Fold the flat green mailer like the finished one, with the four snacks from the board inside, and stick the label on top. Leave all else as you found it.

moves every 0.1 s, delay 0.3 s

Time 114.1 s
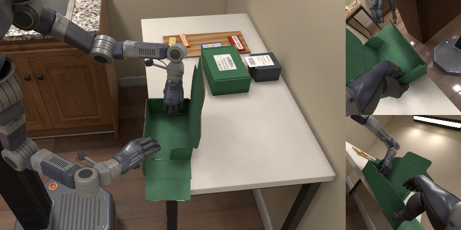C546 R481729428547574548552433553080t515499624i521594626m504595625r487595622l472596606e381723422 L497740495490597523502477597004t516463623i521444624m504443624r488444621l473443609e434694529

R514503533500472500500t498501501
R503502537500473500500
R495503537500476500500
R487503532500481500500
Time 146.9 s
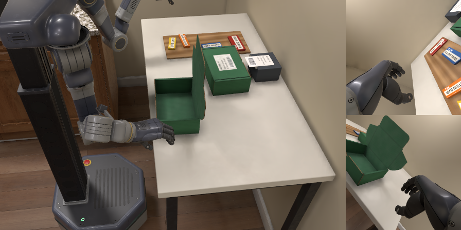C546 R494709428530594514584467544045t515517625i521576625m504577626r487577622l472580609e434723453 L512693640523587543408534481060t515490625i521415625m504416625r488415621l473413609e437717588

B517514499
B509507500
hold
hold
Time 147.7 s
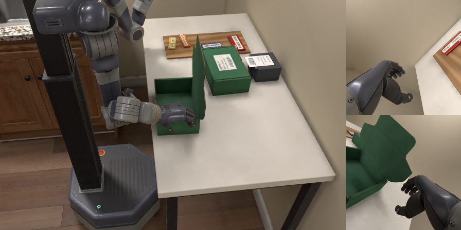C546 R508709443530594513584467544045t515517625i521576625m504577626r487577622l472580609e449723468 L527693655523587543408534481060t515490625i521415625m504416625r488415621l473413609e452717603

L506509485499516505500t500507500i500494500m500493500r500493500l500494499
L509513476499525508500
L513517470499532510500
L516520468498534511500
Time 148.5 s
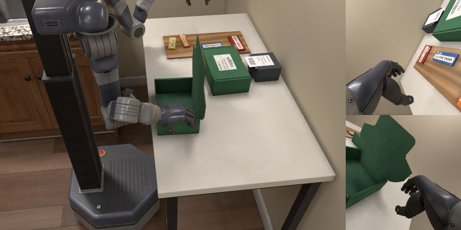C546 R508709443530594514584467544045t515517625i521576625m504577626r487577622l472580609e449723468 L534702641526592528406519527073t515497625i521410625m504409625r488409621l473408608e455715608

L517520467498534510500
L517520467498534511500
L516519468498533511500
L513515474498527508500
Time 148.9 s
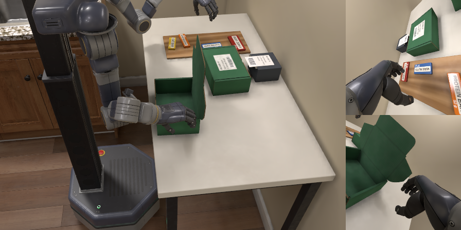C546 R509709443530594514584467544045t515517625i521576625m504577626r487577622l472580609e449723468 L542711626521597513431506572073t515497625i521410625m504409625r488408621l473408608e463709613

L509510482499519506500
L504505490500510503500
hold
hold
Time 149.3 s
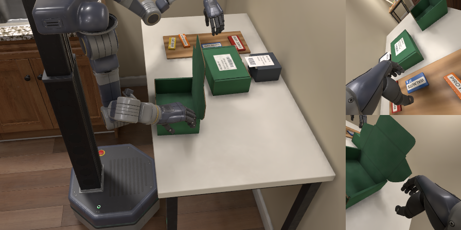C546 R509709443530594514584467544045t515517625i521576625m504577626r487577622l472580609e449723468 L549719612509600502472500596073t515497625i521410625m504409625r488408621l473408608e475699616

hold
L500508500
L501517500
L501526499
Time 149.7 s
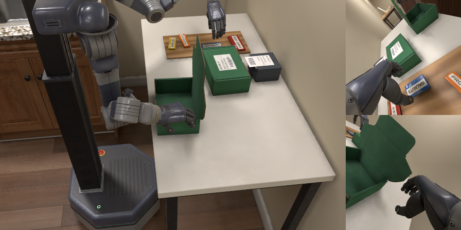C546 R509709443530594514584467544045t515517625i521576625m504577626r487577622l472580609e449723468 L550721610507600501481500598073t515497625i521410625m504409625r488408621l473408608e478696616

L502530499
L501529499
L500525500
L499518500
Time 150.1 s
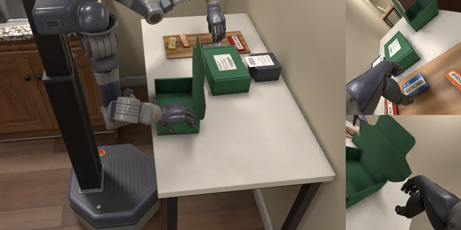C546 R509709443530594514584467544045t515517625i521576625m504577626r487577622l472580609e449723468 L551728610507600501481500598073t515497625i521410625m504409625r488408621l473408608e477698615

L498512500
L498506500
L499501500
hold
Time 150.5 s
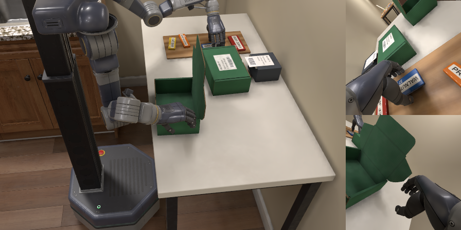C546 R509709443530594514584467544045t515517625i521576625m504577626r487577622l472580609e449723468 L551739610507600501481500598073t515497625i521410625m504409625r488408621l473408608e476700613

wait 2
Lt500498500i500504500m500504500r500505500l500507501
Lt500497500i500505500m500505500r500506500
Lt500497500i500505500m500505500r500506500l500507501
Lt500497500i500505500m500505500r500506500l500505500
Lt500497500i500505500m500505500r500505500l500505500
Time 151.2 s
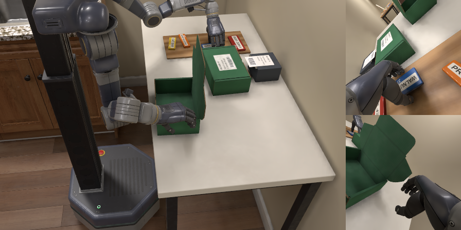C546 R509709443530594514584467544045t515517625i521576625m504577626r487577622l472580609e449723468 L551741610507600501481500598072t515497625i521410625m504410625r488409621l473410609e475701613

Lt500497500i500505500m500505500r500505500l500504500
Lt500497500i500505500m500505500r500505500l500505500
Lt500496500i500505500m500505500r500505500l500505500
Lt500496500i500505500m500505500r500505500l500504500
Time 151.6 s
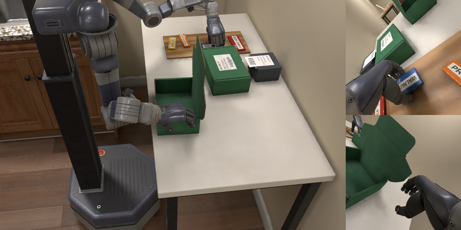C546 R509709443530594514584467544045t515517625i521576625m504577626r487577622l472580609e449723468 L551741610507600501481500598061t515493625i521417625m504417625r488418621l473419609e475701613

Lt500501500i500505500m500505500r500504500l500504500
Lt500500499i500501500m500501500r500499500l500502500
Lt500494500i500501500r500499500
Lt500490500i500502500r500501500
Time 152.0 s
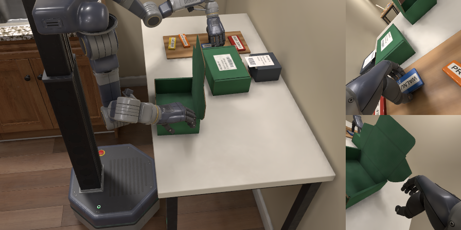C546 R509709443530594514584467544045t515517625i521576625m504577626r487577622l472580609e449723468 L551741610507600501481500598053t515490625i521423625m504422625r488423621l473424609e475701613

Lr500501500
Lt500491499i500505499m500504499l500502500
Li500506499
hold
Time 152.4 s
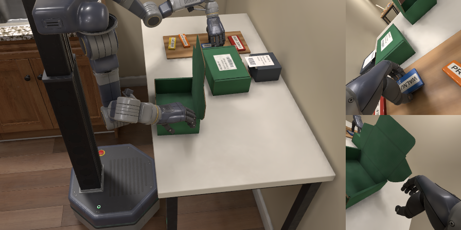C546 R509709443530594514584467544045t515517625i521576625m504577626r487577622l472580609e449723468 L551741610507600501481500598052t515490625i521423626m504423626r488423621l473426609e475701613

L499498500
L499488500
L499475499
L495461497500501500500
L488453492500502500500
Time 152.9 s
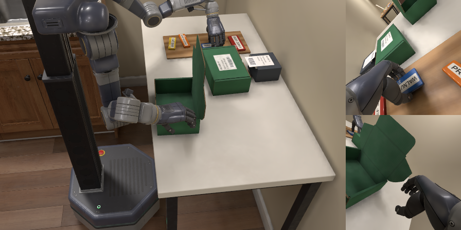C546 R509709443530594514584467544045t515517625i521576625m504577626r487577622l472580609e449723468 L551740610507600501481500598051t515490624i521424625m504423625r488423621l473428609e475701613

L472461478500504500500e491508499
L456476465500506500500e476519500
L447487458500507500500e466520507
L444491455499508501500e463515513
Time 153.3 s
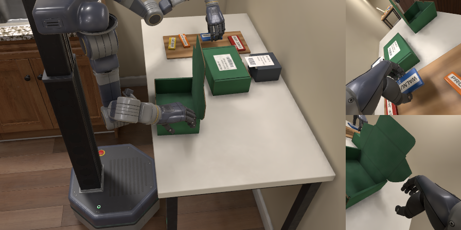C546 R509709443530594514584467544045t515517625i521576625m504577626r487577622l472580609e449723468 L548723607507600502483500599051t515490624i521424625m504423625r488423621l473428609e476699614

L444493454499509501500e465509515
L444494454499509501500e468504517
L444494453499509501500e471498520
L445494453499508501500e477492522
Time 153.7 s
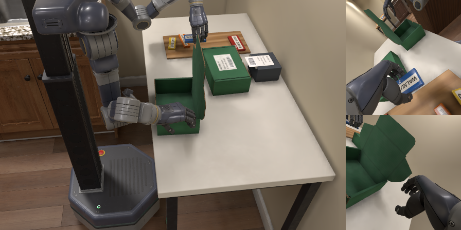C546 R508709443530594514584467544045t515517625i521576625m504577626r487577622l472580609e449723468 L525717588508600501494499600051t515490624i521424625m504423625r488423621l473428609e463707616

L449495450499507501500e489490518
L458496444498506501500e505496504
L480497437498501501500
L502499432499497501500
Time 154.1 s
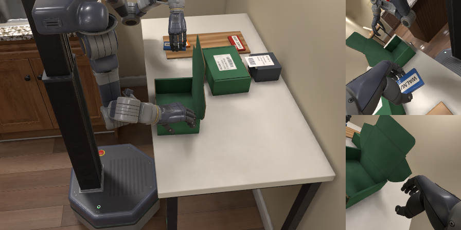C546 R509709443530594514584467544045t515517625i521576625m504577626r487577622l472580609e449723468 L502714568508600501507499600051t515490624i521424625m504423625r488423621l473428609e450706625

L513501430500495501500
L516501429499494500500
L516501429499494499500
L516501430499494499500
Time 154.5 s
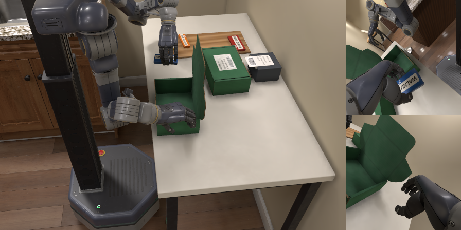C546 R509709443530594513584467544045t515517625i521576625m504577626r487577622l472580609e449724468 L496713540507600500507499600051t515490624i521424625m504423625r488423621l473428609e461705621

L516501430499494499500
L516504433499494499500
L513515447498496499500
L509527463498497499500
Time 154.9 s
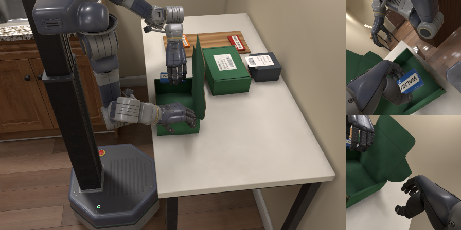C546 R509709443530594513584467544045t515517625i521576625m504577626r487577622l472580609e449724468 L503714509506600501499499600051t515490624i521424625m504423625r488423621l473428609e483699603

L505535481499498499500
L502538495
L500538501
L500537501
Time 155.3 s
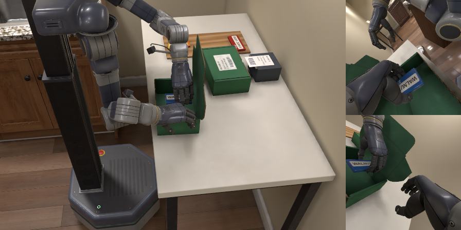C546 R509709442530594514584467544045t515517625i521576625m504577626r487577622l472580609e449724468 L508722488506600501493499600051t515490624i521424625m504423625r488423621l473428609e490696586

L500530500e491508503
L499521500
L499510501
hold
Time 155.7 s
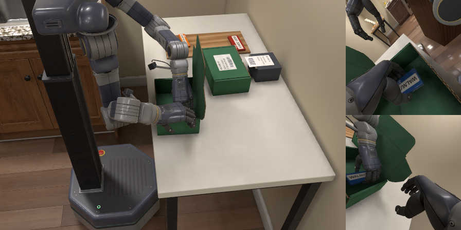C546 R509709443530594514584467544045t515517625i521576625m504577626r487577622l472580609e449724468 L509739488507600501493500600051t515490624i521424625m504423625r488423621l473428609e484703586

hold
L499499501
Lt500494500i500504500m500502500
Lt500498500i500501500m500501500
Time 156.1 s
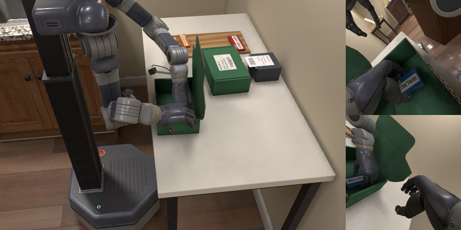C546 R509709443530594514584467544045t515517625i521576625m504577626r487577622l472580609e449723468 L509743488507600500493500600051t515490624i521424625m504423625r488423621l473428609e483704587

Lt500501500i500499500m500499500r500499500l500499500
Lt500502500i500498500m500498500r500497500l500497500
Lt500503500i500497500m500496500r500496500l500496500
Lt500504500i500496500m500495500r500495500l500495500
Li500492500m500492500r500492500l500486500
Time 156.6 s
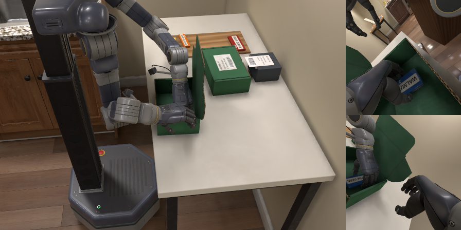C546 R509709443530594514584467544045t515517625i521576625m504577626r487577622l472580609e449723468 L509743488507600501493500600053t515491624i521423626m504423626r488423621l473428609e483704587

Lt500501500l500488500
Lt500499500
Ll500498500
hold
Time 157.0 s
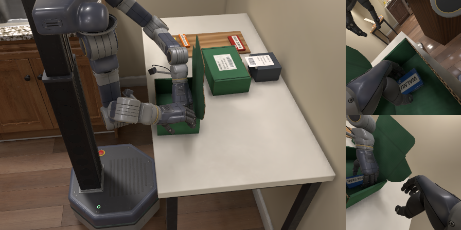C546 R509709443530594514584467544045t515517625i521576625m504577626r487577622l472580609e449723468 L509743488507600500493500600062t515494624i521418626m504417626r488417621l473420610e483704587

Lt500499500
L499498501
L499489501
L499477501
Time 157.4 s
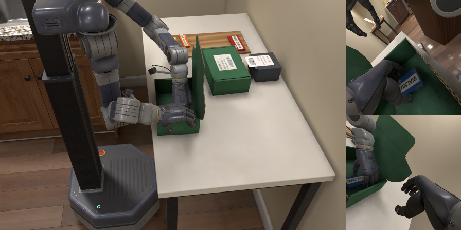C546 R509709443530594514584467544045t515517625i521576625m504577626r487577622l472580609e449723468 L509743488507600501493500600065t515494624i521414626m504413626r488413621l473411609e483704587

L499465501
L499455500
L499450500
L498454503500499500500e517479497
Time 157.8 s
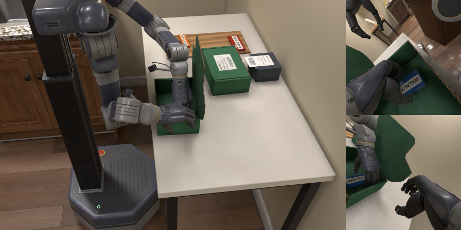C546 R509709443530594514584467544045t515517625i521576625m504577626r487577622l472580609e449723468 L509738488507600500492500600065t515493624i521414626m504413626r488413621l473411609e484703586

L495471516500496501500
L493489533500493501500
L489497552499489501500
L486497566499485502500
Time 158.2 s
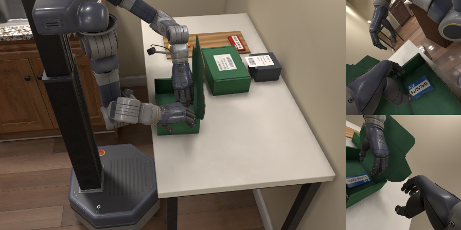C546 R509709443530594514584467544045t515517625i521576625m504577626r487577622l472580609e449723468 L509718488507600500492500600065t515493624i521414626m504413626r488413621l473411609e491695585

L484496571500484502500e457523545
L484496571500484502500e451521541
L485497569500484503500e445520533
L486497569500484503500
